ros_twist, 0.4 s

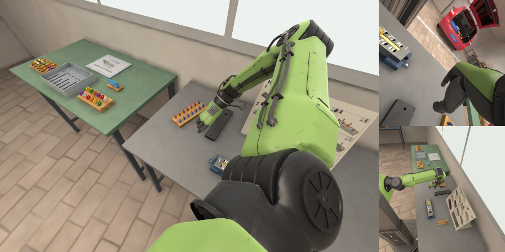R 376 -429 112, 31 6 -95, -7 100 4, 28, tips 15 17 124, 15 76 125, 6 43 74, -10 40 66. Base. Head -46 52. Camera 103 -55 702, 43 -45 -78, -72 -70 0

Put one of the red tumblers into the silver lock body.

twist: {linear: {x: 0.003, y: 0.000, z: -0.002}, angular: {x: 0.00, y: 0.01, z: 0.00}}
gripper: {position: 0.028}
thumb: {thumb_x: 0.000, thumb_y: 0.000, thumb_z: 0.000}
index: {index_x: 0.000, index_y: 0.000, index_z: 0.000}
middle: {middle_x: 0.000, middle_y: 0.000, middle_z: 0.000}
ring: {ring_x: 0.000, ring_y: 0.000, ring_z: 0.000}
cmd_vel: {linear: {x: 0.285, y: -0.003}, angular: {z: -0.051}}
head: {pan: 0.00, tilt: 0.00}
